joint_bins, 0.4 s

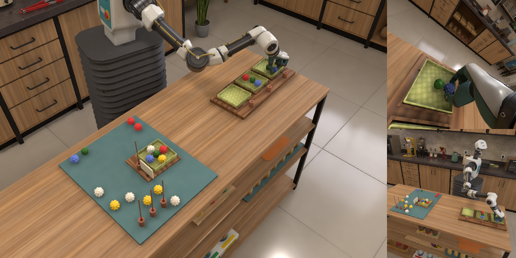R joints 31 54 79 60 -72 -16, 533 -558 43, 0 0 -100, 99 11 0, 16, tips 15 26 124, 15 69 125, 7 45 64, -10 42 57, -22 42 52. Torso joints 256. Base. Camera -589 -1581 1095, 38 60 -71, 84 -54 0

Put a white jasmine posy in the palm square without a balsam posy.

140 136 136 132 111 136 73 128 125 128 128 131 128 127 128 134 128 127 132 128 126 132 128 128 128 128
